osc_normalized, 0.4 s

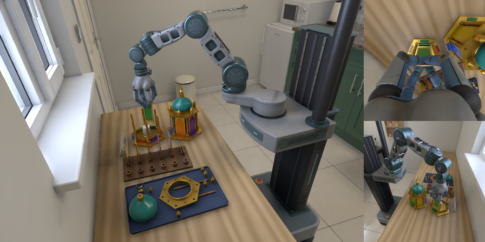R 577 -281 172, 0 0 -100, -25 97 1, 5, tips 0 -12 156, 12 0 156, 0 12 156, -12 0 156. Base. Camera 664 800 730, -20 -82 -54, -96 28 -7

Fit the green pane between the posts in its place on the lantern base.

[-0.011, -0.016, -0.096, 0.000, 0.000, 0.000, 1.00, 0.000, 0.000, 0.000, 0.000, 0.000, 0.000, 0.000, 0.000, 0.000, 0.000, 0.000, 0.000, 0.000, 0.000, 0.000]
